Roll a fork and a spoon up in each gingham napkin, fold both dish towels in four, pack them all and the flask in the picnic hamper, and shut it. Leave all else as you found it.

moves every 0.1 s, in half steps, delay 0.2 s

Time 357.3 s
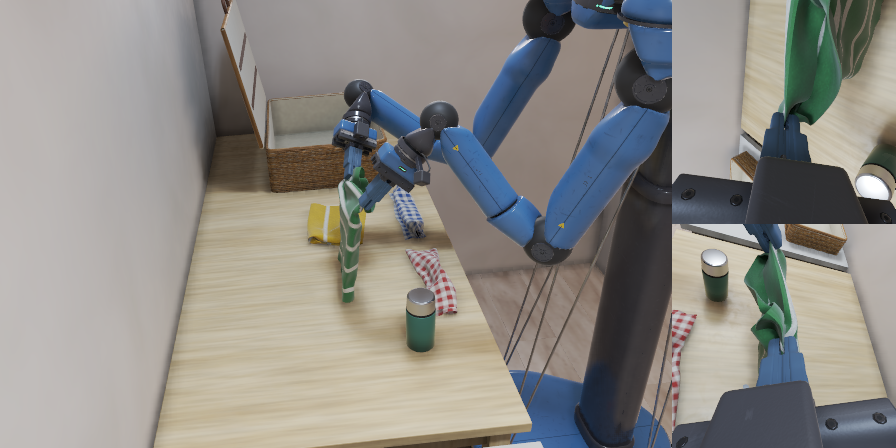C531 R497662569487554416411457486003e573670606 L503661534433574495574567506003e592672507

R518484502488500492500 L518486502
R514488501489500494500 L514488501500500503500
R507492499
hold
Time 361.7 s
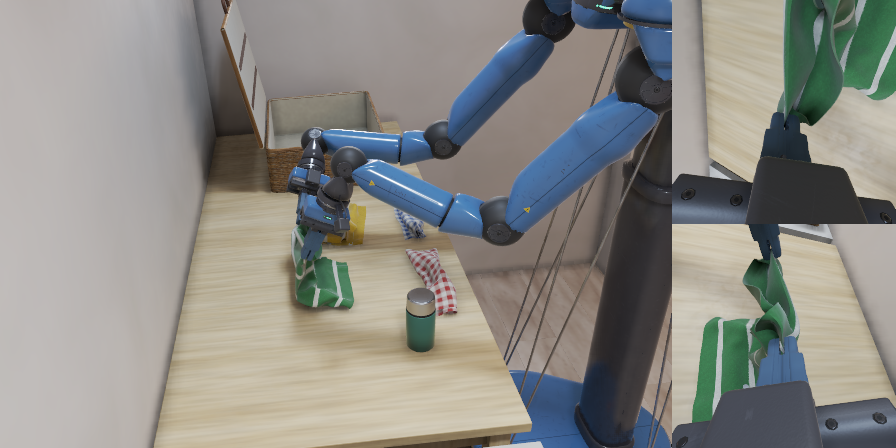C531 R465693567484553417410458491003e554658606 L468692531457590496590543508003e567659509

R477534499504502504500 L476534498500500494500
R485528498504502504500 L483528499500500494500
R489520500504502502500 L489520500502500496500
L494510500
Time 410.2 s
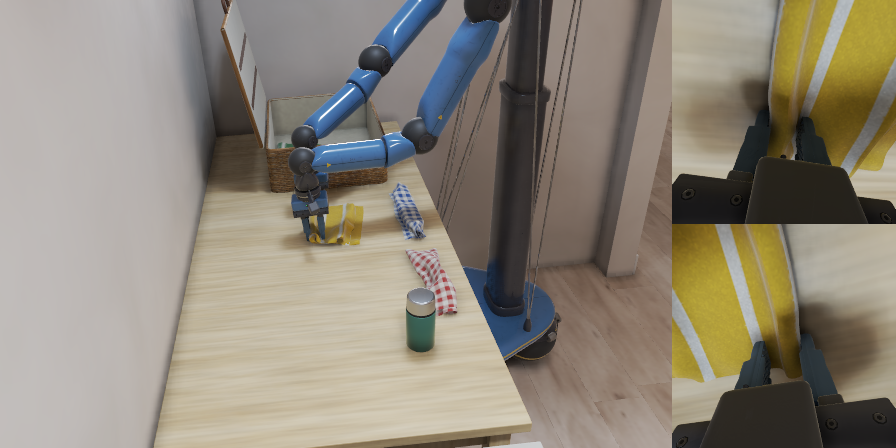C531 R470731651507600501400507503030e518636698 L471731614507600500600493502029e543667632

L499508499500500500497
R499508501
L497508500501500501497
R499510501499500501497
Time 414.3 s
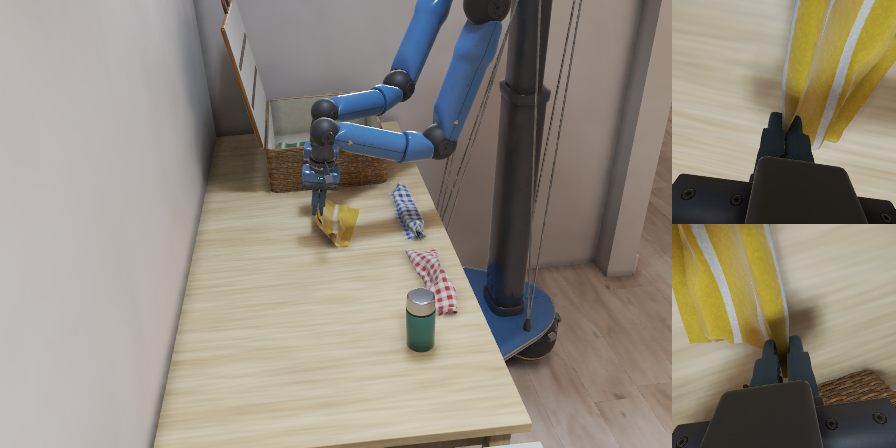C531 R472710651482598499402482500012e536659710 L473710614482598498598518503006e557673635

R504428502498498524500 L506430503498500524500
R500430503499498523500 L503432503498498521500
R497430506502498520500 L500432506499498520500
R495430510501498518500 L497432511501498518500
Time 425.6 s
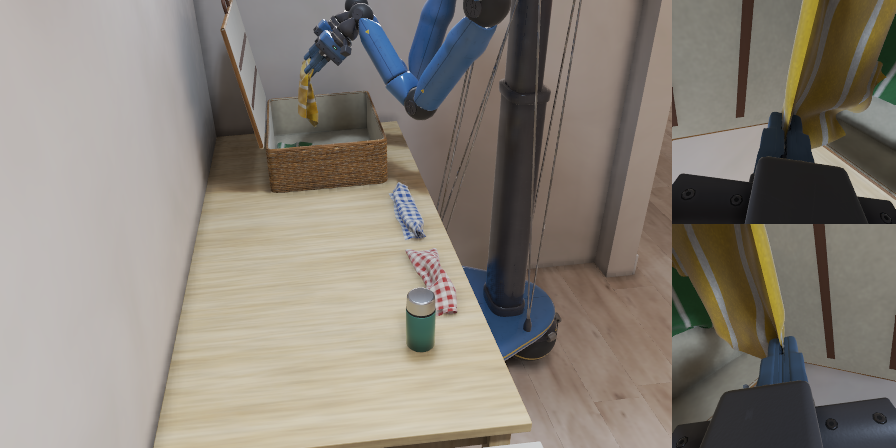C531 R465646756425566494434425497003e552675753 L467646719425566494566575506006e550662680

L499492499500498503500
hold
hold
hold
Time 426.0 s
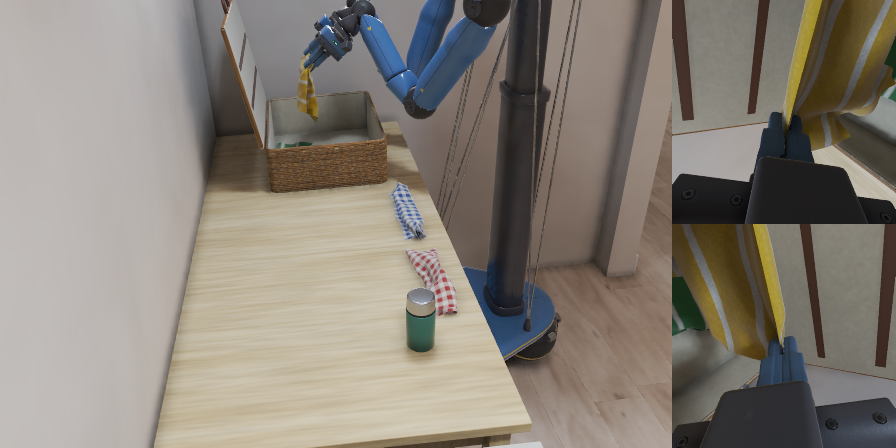C531 R465644755424565493435424497003e551674753 L467644719424565493564576506006e550662681

L501500499
hold
hold
hold
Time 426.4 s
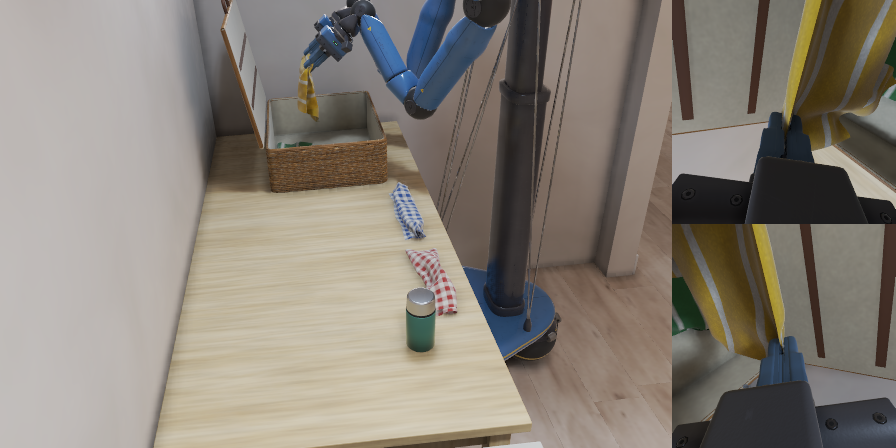C531 R465644755424565493435424497003e551674753 L467644719424564493564576506006e550662680

hold
hold
hold
R500498497 L500498497
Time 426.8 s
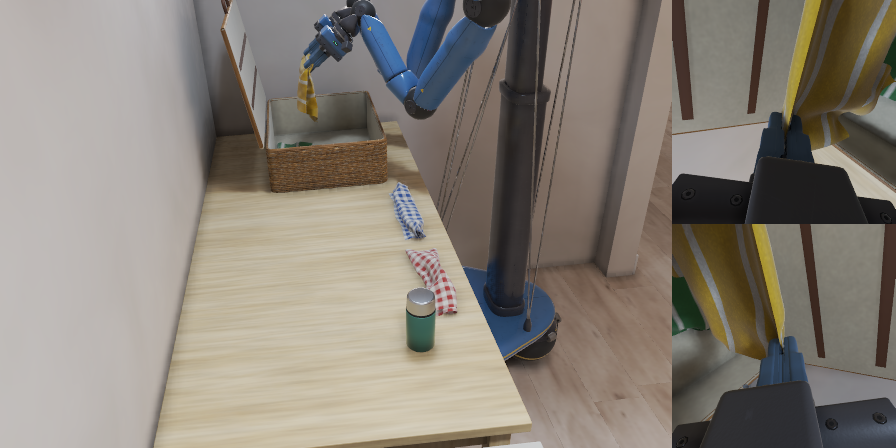C531 R465644755424565493435424497003e551674753 L467644719424564493564576506006e550662680

R498494483 L498496483
R493490466500500503500 L496492466
R492488447 L494488446500502500500
R493486433 L493486433
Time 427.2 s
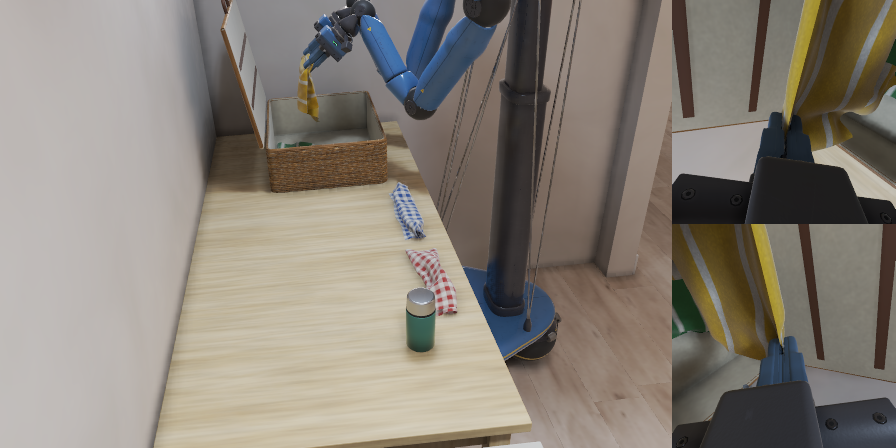C531 R465643753424565493435424497003e550674753 L467644716424564493564576506006e550662680

R492486426 L493488428
R493488428 L493490428499500501500
R494494429497500500500 L496492428
R497496429 L499496428497498500500
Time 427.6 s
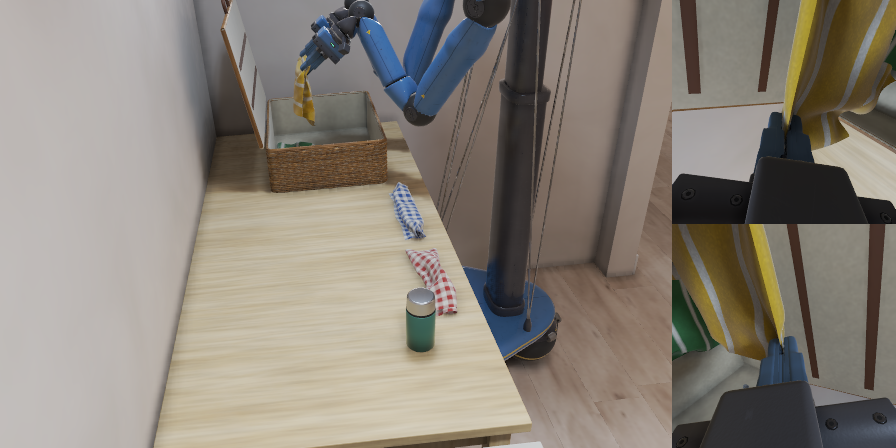C531 R463641738423564494436423497003e547673747 L465641702424564494564577506006e549664674

R499498428499500501500 L497498426
R499500425497500500500 L497500423497500500500
R500502424496500501500 L500498424494500500500
R500502424496500501500 L500500424
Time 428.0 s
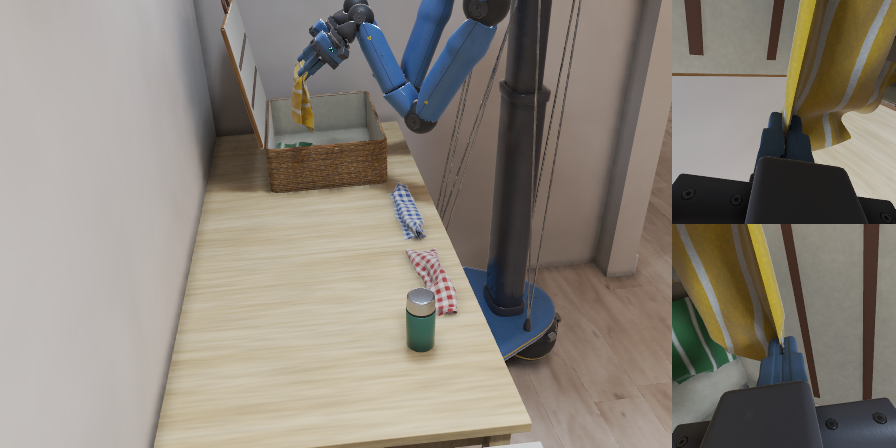C531 R462640722423564493436423499003e545672740 L464640686424564493564577505006e549667666

R499502425497500500500 L500500424497500500500
R502504425496500498500 L502498422497500500500
R503506427 L503498424497498500500
R504506428497500500500 L504500428496498501500
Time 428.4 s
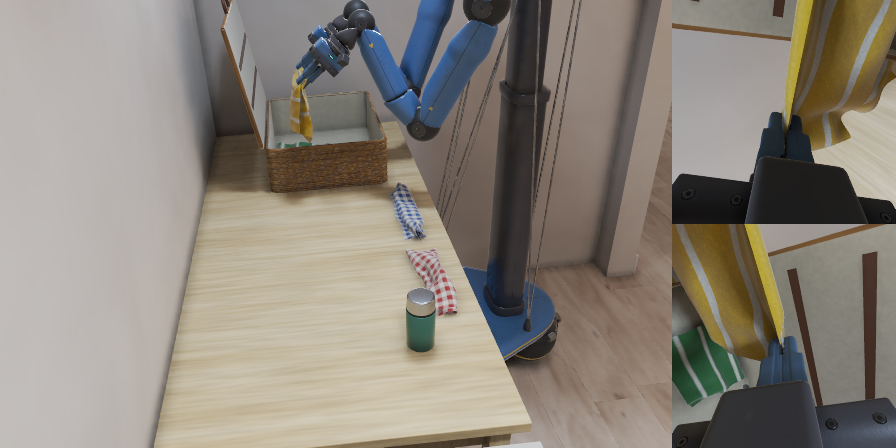C531 R462641705424564491436423501003e544671733 L464640669424564491564577502006e549669658

R507506431496500501500 L507500431494500500500
R510506434494500500500 L510500434496500498500
R514510435493498498500 L513502437494498497500
R515516437490498495500 L514504438490498495500
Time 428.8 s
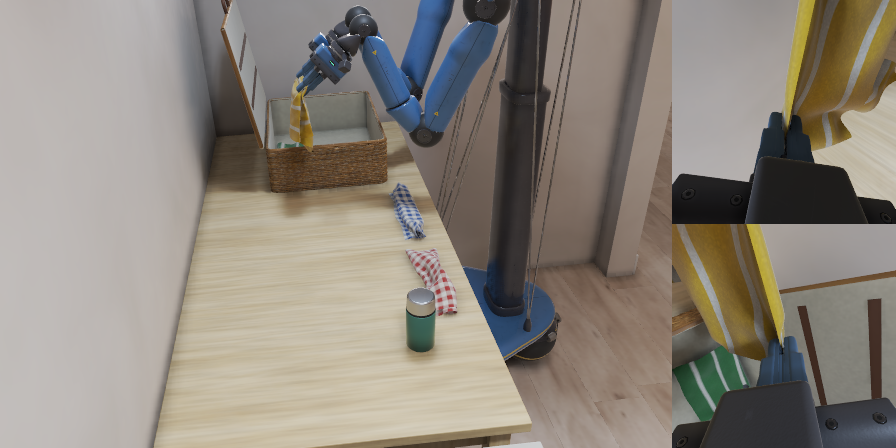C531 R463642689424564490436423503003e545669726 L465640653424564489565576500006e551671651

R517524438489498494500 L515510440487498495500
R517532438486498494500 L517516441486498494500
R518540440486498494500 L519520444488500492500
R519548441488498492500 L521522446488500492500
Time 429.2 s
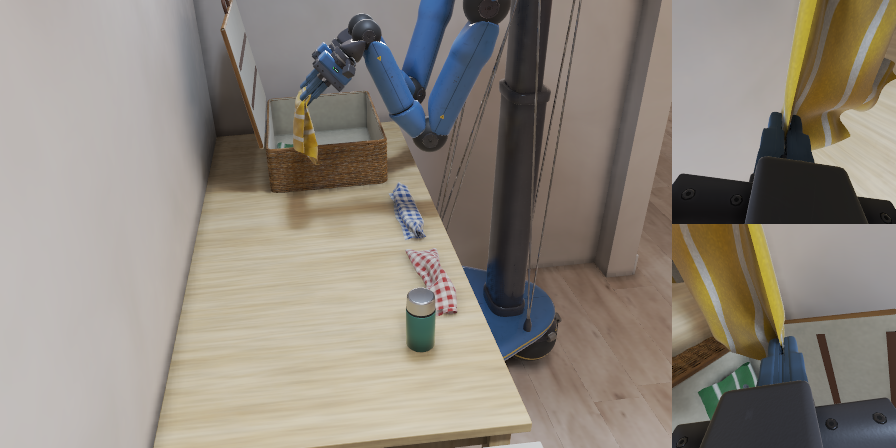C531 R466647675426565484433426508003e546668721 L469642639426566483567574495006e552672646

R521554443488498492500 L521526446486498494500
R522554444486498494500 L521530448486498494500
R522556447486498494500 L520530454487498495500
R522558450488498492500 L520530457489498494500
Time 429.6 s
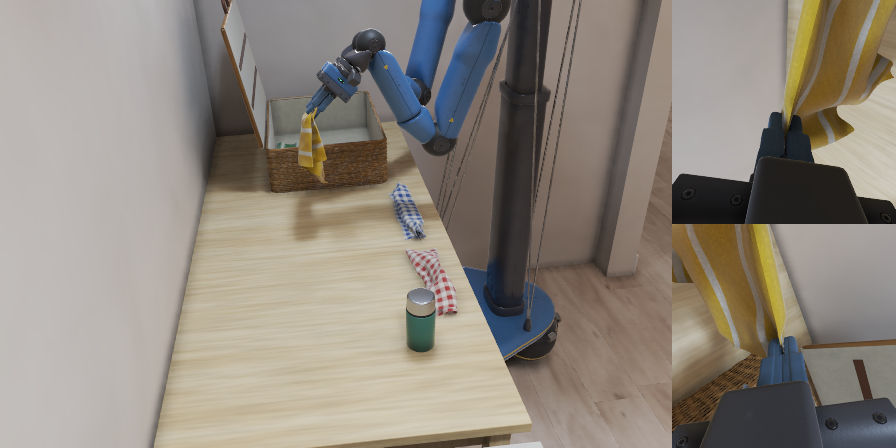C531 R471657662430567477429431514003e551670721 L473648627430568477571569489006e558674642

R520556454488498492500 L521530461488498492500
R522556456486498491500 L521530467486498491500
R523556460486496491500 L522530471486496491500
R527556461485496489500 L525532474488494490500
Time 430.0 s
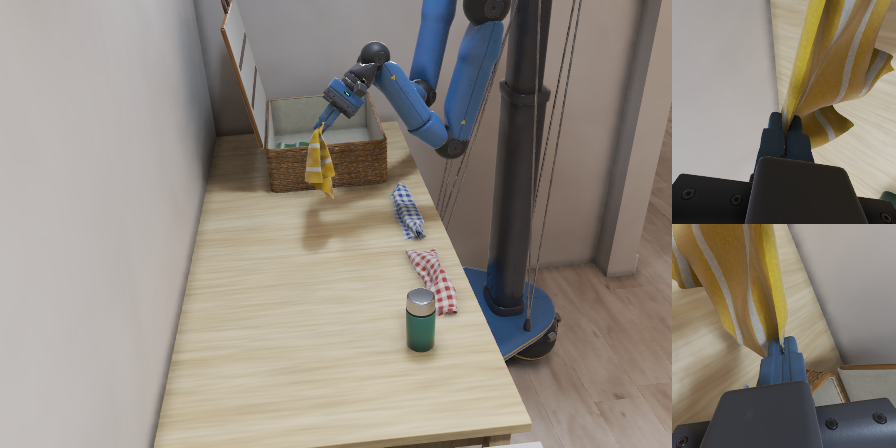C531 R475670650434568470425436520003e555671723 L477655618434569469575564483006e566676641

R530556464485494487500 L529534476489494488500
R532560467485494487500 L532536479489496488500
R532556473486494488500 L530536483488496490500
R531550477489496491500 L527532488489496491500
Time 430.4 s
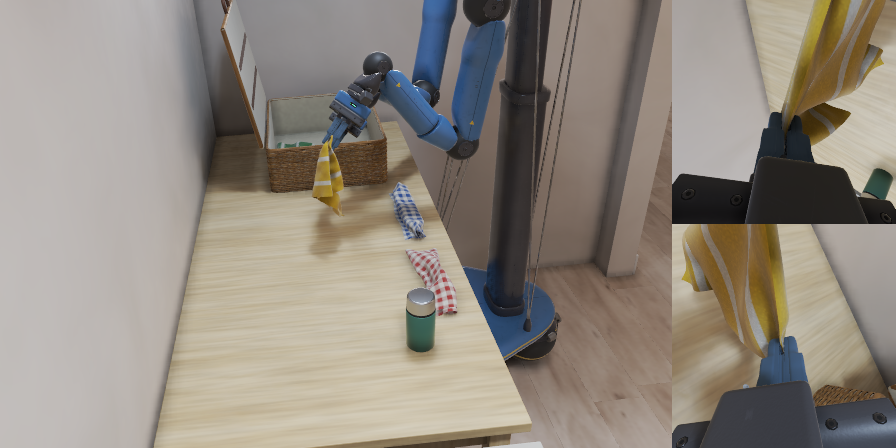C531 R481682642441570460420445523003e558673725 L483662612441571461581556481006e573677641

R523542484490496493500 L523524492493496493500
R517532489492498494500 L517518495495498494500
R509518498 L509510498
R503508500 L504502499
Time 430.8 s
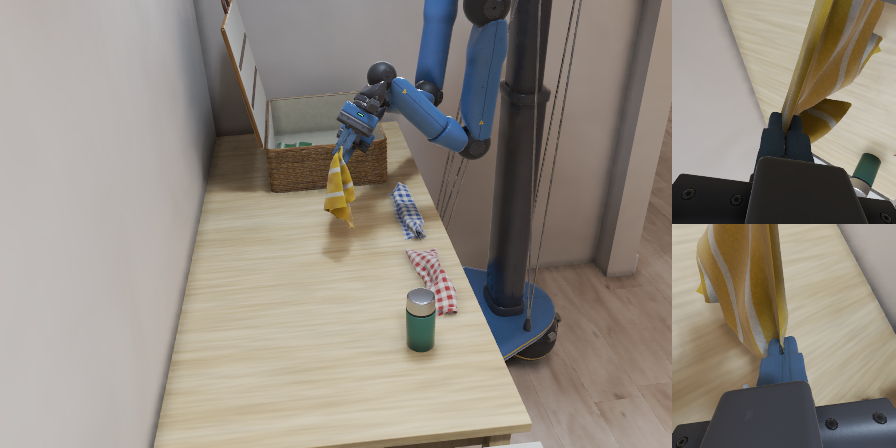C531 R488693636447570452415453526003e561674729 L489670610447572454585549479006e582678642

L501498499500498500500
L500498500
hold
hold
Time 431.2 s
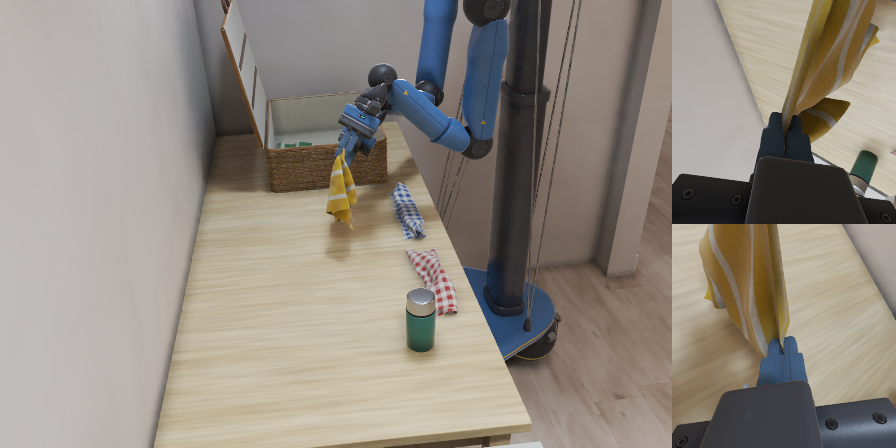C531 R488694636447570451415454526003e562674729 L490670609448572453585548479006e582678642

hold
hold
hold
hold
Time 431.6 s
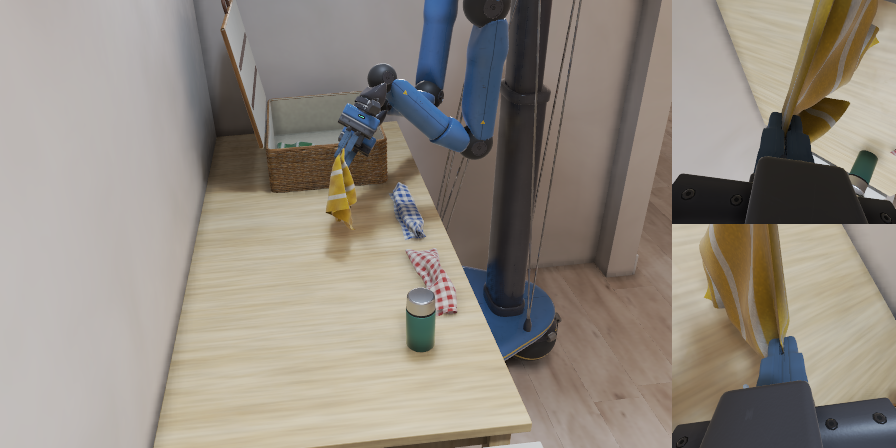C531 R488694636447570451415454526003e561674729 L489670610448572453585548479006e582678642

hold
hold
hold
hold
hold
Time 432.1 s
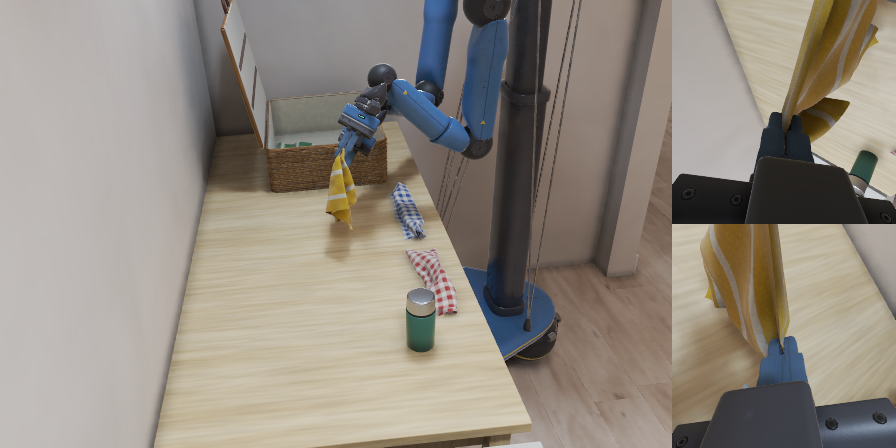C531 R488694636447570451415454526003e561674729 L489670609448572453585548479006e582678642

R512510510503498494500 L515508508500502497500
R526522519506498492500 L528520518502502496500
R525534521509500489500 L527534521505502493500
R515544519512502486500 L516542518506504489500
R490550509512504484500 L491550508506506486500
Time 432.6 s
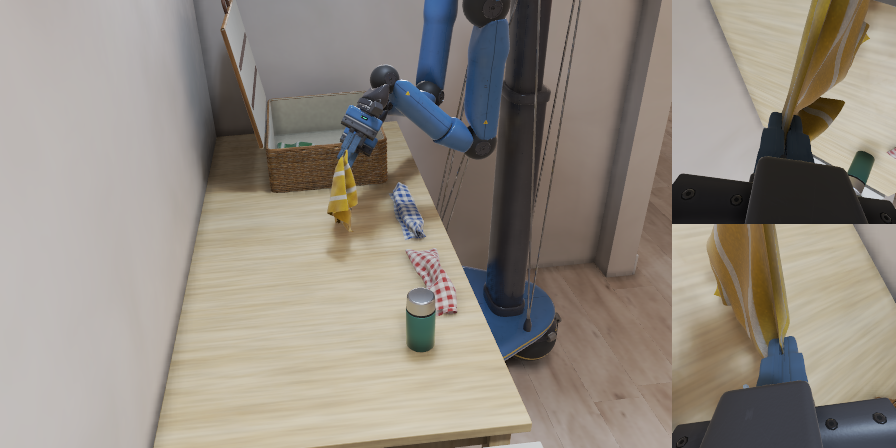C531 R491696638450572452414456524003e563675731 L492672611449573454586547479006e586678642

R466554501511506482500 L469554499506508486500
R455554498509508483500 L454554494506508486500
R456552497509510483500 L451554494505508485500
R463544498509512483500 L455550495506510483500
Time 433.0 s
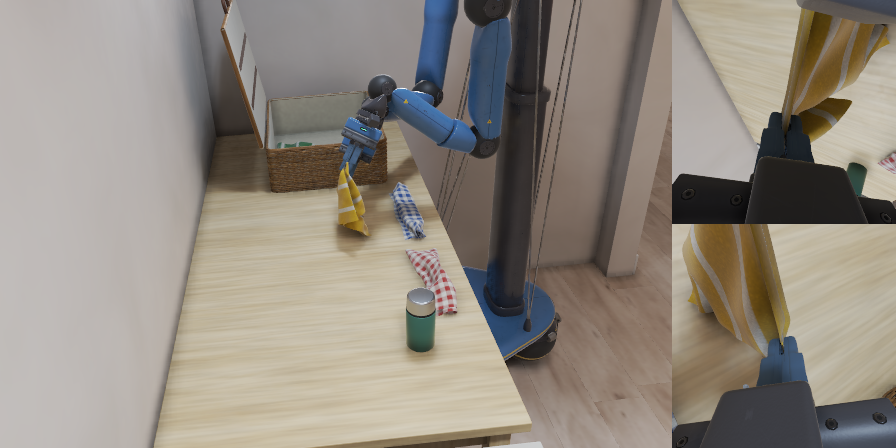C531 R489706640457581459410464523003e560674728 L491683614454579460589540477006e586678642

R467538500509514483500 L459546497508512485500
R470534500511516485500 L459544497509512486500
R473532500511516485500 L458546495509512486500
R476526500508516485500 L458546495509512483500
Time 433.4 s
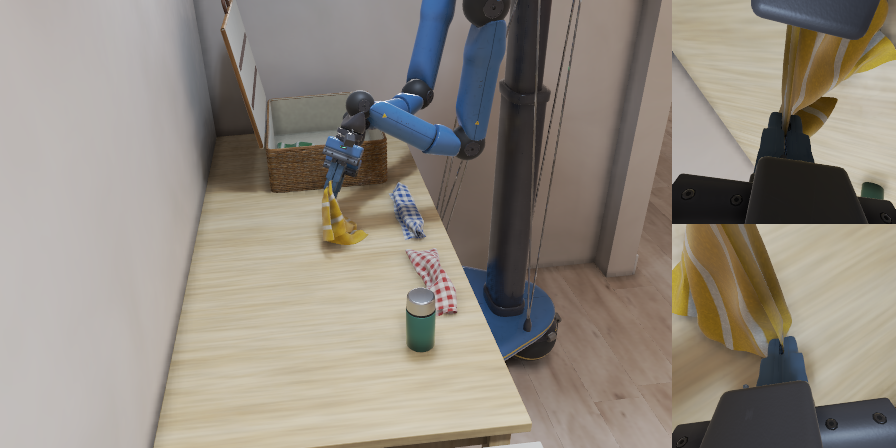C531 R481717639465588468408474529003e551670720 L481695612461586466591530472006e576677641

R480520499504516483500 L456544497509514483500
R484516501501514483500 L455544498509516486500
R486514502501514483500 L458544498509516486500
R489510502499516484500 L459542497509516486500
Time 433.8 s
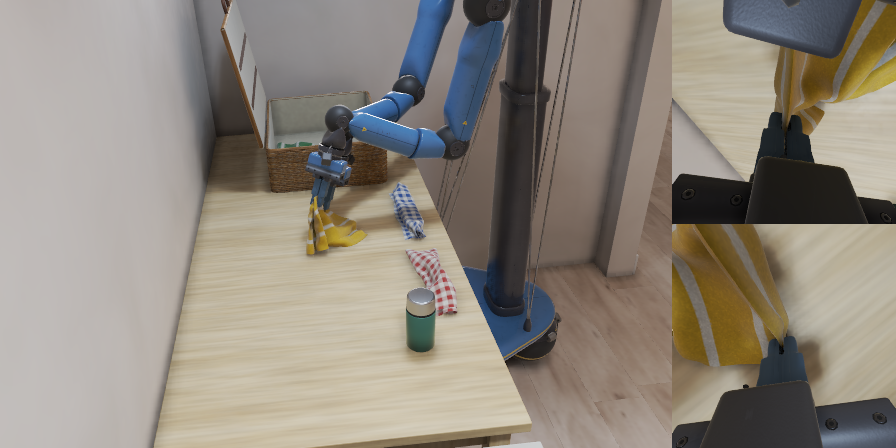C531 R475723639472593478410483539003e544664713 L471705611469592476591522465006e564675639

R490508498498516486500 L459542497509516486500
R492508500501516486500 L459544497510516488500
R494508500503514489500 L461542496512516489500
R496506498503512492500 L465538497510516491500
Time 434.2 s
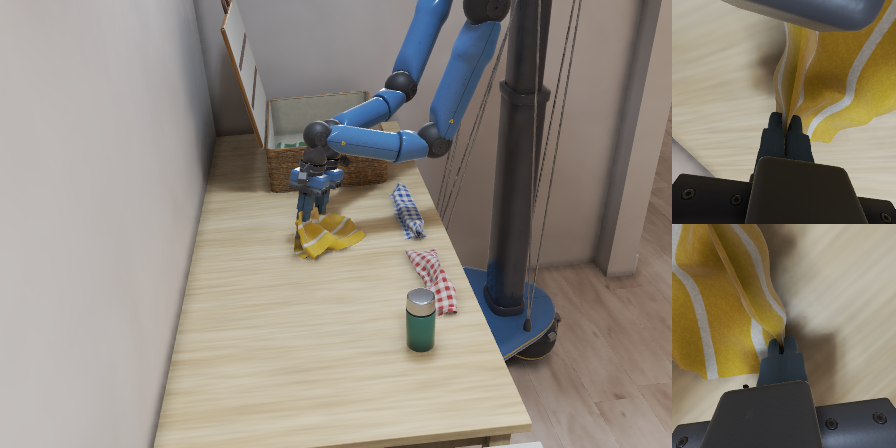C531 R473726640481596480413494550003e538659710 L462715611477596486588514455006e552672635

R497506500503512494500 L469534499509516492500
R499506501503510494500 L476528498506512495500
R500506500502506496500 L482520498504510496500
L490512498
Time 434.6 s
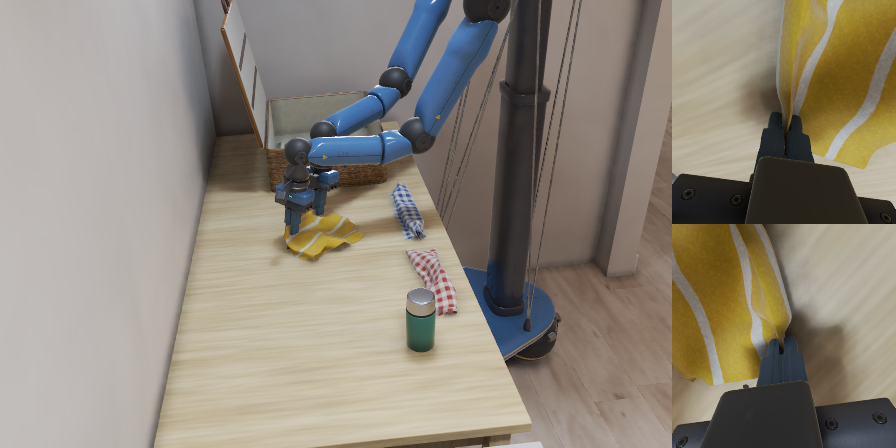C531 R471727640487598484419499558003e534655706 L454724610484599496583511446006e541666632

hold
L500500500500500500500
hold
hold
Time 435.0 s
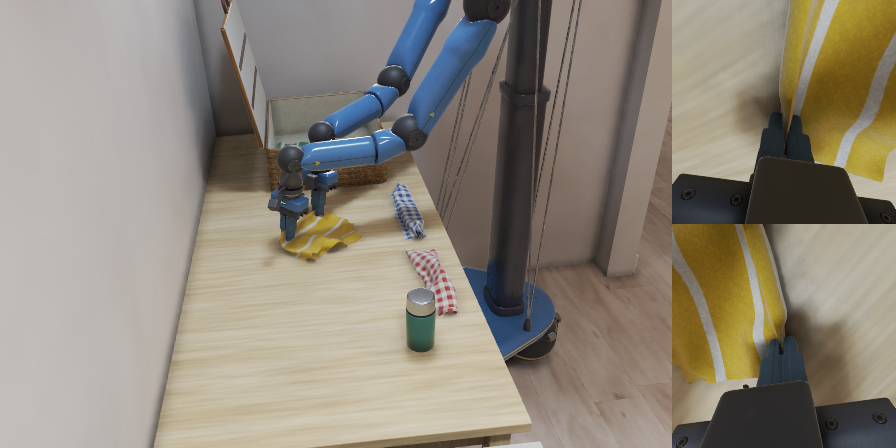C531 R471727639488598485420500561003e532654705 L451727610486599499581511442006e537663630

hold
L500500500
R500500500500500500500
hold
hold
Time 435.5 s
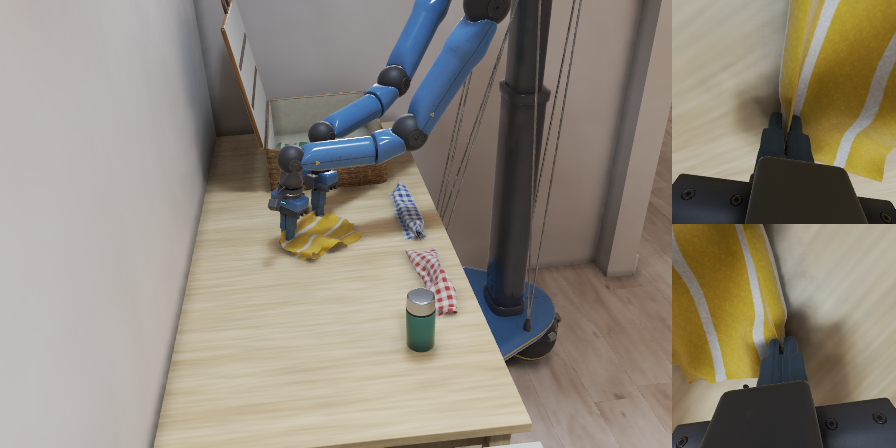C531 R471727639488598485420500561003e532654705 L451727610486599499581511442006e537663630

hold
hold
R500500500500500500500
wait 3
R500500500
hold
hold
R500500500
R500500500500500500540 L500500500500500500540
R500500500500500500540 L500500500500500500540
R500500500500500500540 L500500500500500500540
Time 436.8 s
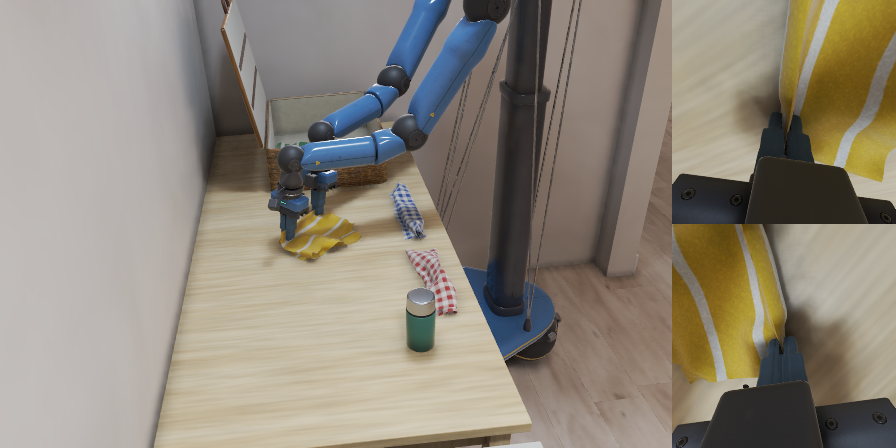C531 R471726639488598485420500561003e532654705 L451727610486599499581511442006e537663630

R500500500500500500538 L500500500500500500540
L500498500500500500528
hold
hold
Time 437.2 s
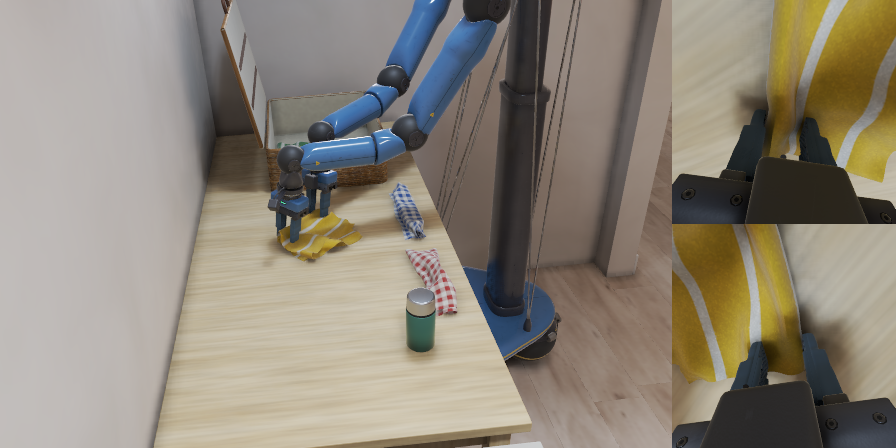C531 R471727639488598485420500561046e532653705 L451727610486599499581511442050e537663630

L499496501
R500498503 L500492503
R498494504 L498488504
R498490504 L500488503
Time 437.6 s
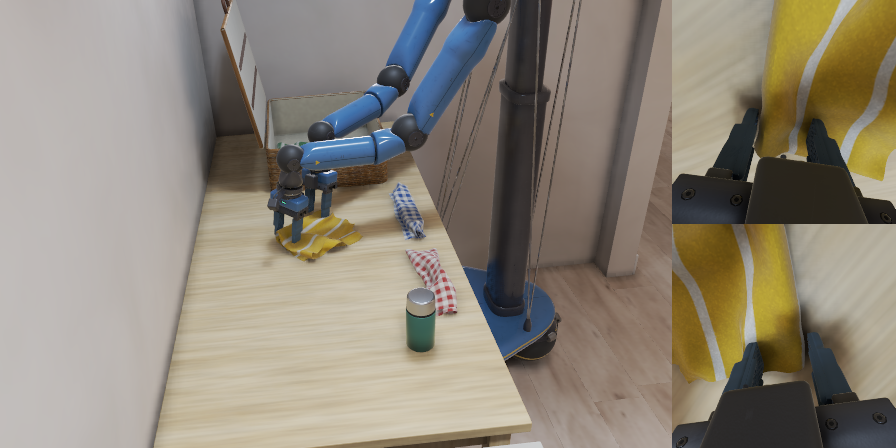C531 R471726639488598485420500561046e532653705 L451726610486599499581511442050e537663630

L499492501
R500498500
hold
hold
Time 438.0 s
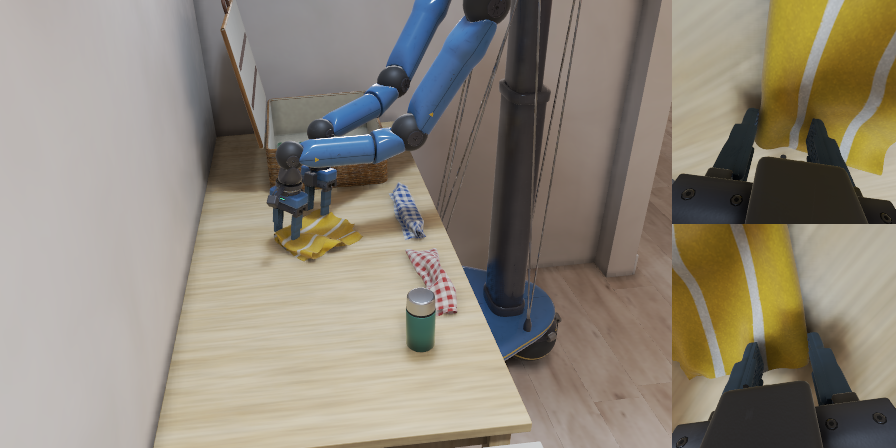C531 R471725640488598485420500561046e532654706 L451725611486599499581511442050e537663630

hold
L500498500
hold
hold
L500498500
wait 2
R501476501505502506524 L503480497501496499506
R506452503512504510500 L507462496500492497500
R510432505516506515500 L510454496502486496500
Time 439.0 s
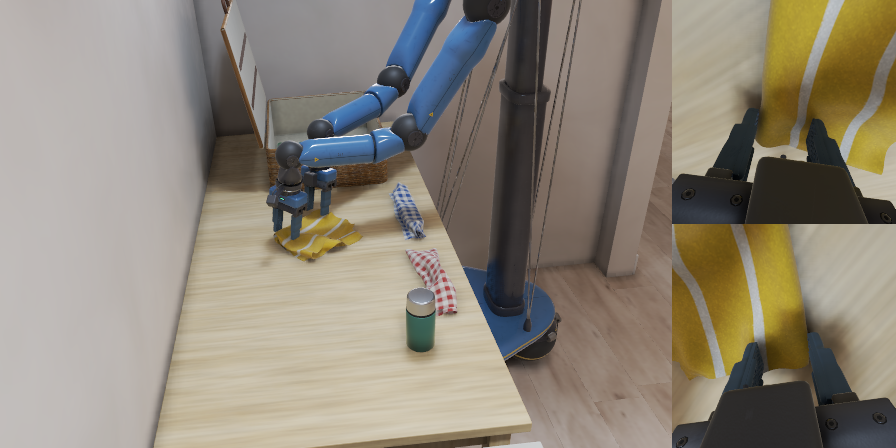C531 R471725640488598486421499561046e532654706 L451724610486599499581511443050e537663630

R511420509515510516500 L512456495502480496500
R511412517506514516500 L510462491503474497500
R509412527499514514500 L510474488504468496500
R507414540497514514500 L509480489503466494500
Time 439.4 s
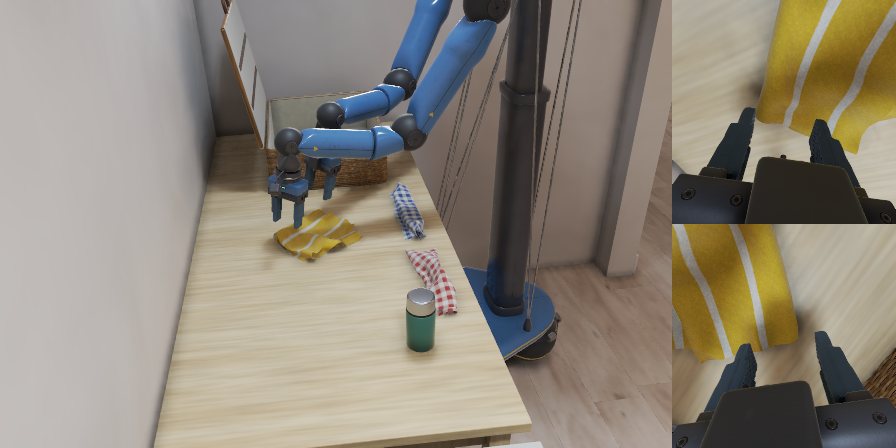C531 R473706642475597496427483566070e538657706 L453713609489599499590510456056e537663630

R505418550494516514500 L509482489503466494500
R505426558494516514500 L509484486504466496500
R506434563494516514500 L509488486503466497500
R507450564494514514500 L509492489502468496500
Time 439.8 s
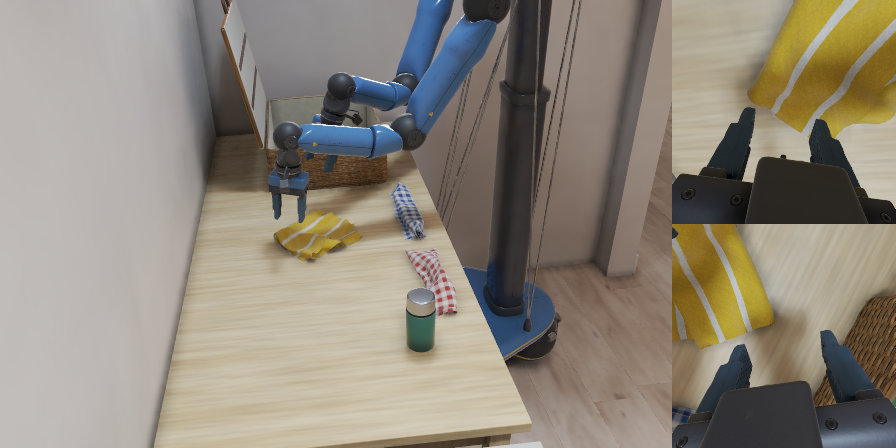C531 R474690651465594496435479573070e542662710 L455710606492600499597507478056e536662629

R506464565495514513500 L507494490502470496500
R504476572494514511500 L506496492502472496500
R505482579493514507500 L506498492503474497500
R504486586494514505500 L505498493501474499500
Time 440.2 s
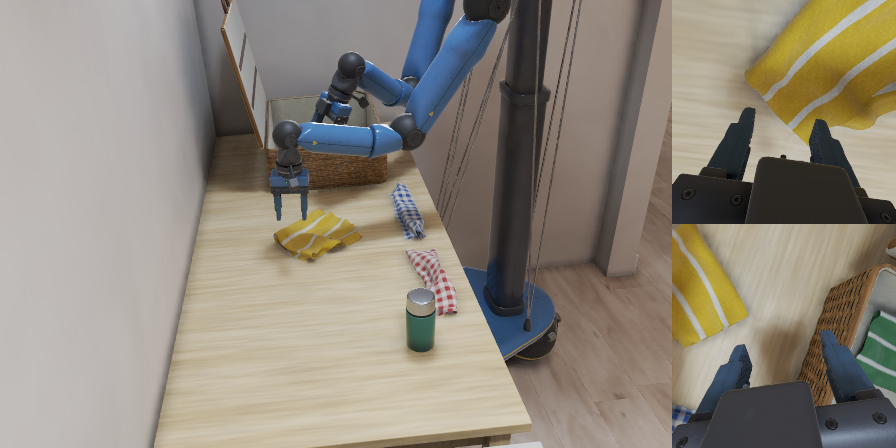C531 R476679665455589495446477581070e547667718 L457708604495600499600505503056e535662627

R503486592494512505500 L505498493500474497500
R504488599493512507500 L505498493500476497500
R503490603493512507500 L505498493500476497500
R503492606494512505500 L505498493500476497500
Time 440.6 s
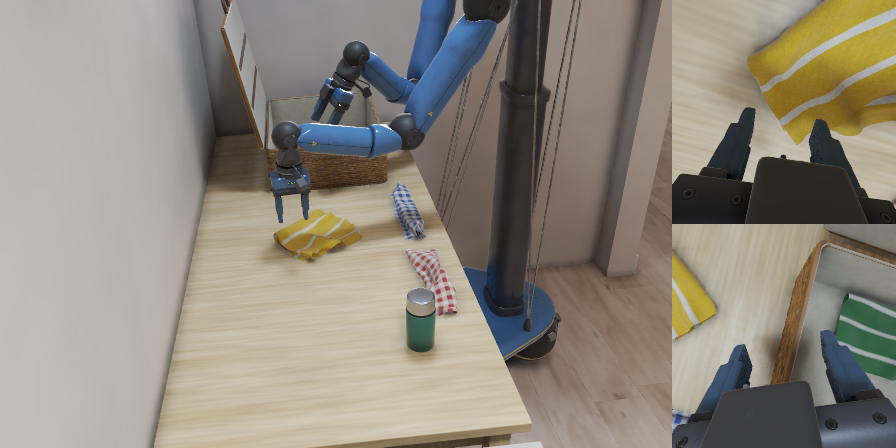C531 R477676684451587494455480587070e552672729 L458708602497600499597503523056e535661627

R501492605494514505500 L503500494501476499500
R501494605493514507500 L503500494501476499500
R501496602491512505500 L503500494500476497500
R502498599493512504500 L502498496500478497500
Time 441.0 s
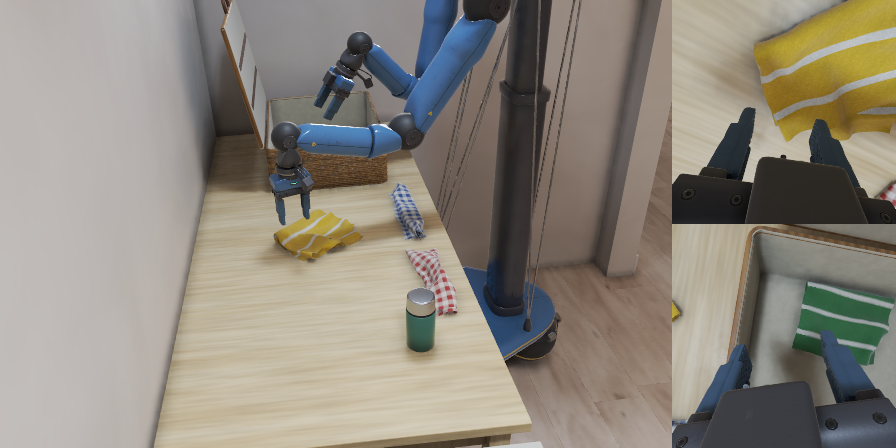C531 R477674708446584494464483592070e560676741 L458708601499600500591501540056e534661626

R500500598494512503500 L503500497500480500500
R500500598494512500500 L503502497500480500500
R502500596494512500500 L503504497500482500500
R500500595493512501500 L502504496500482500500
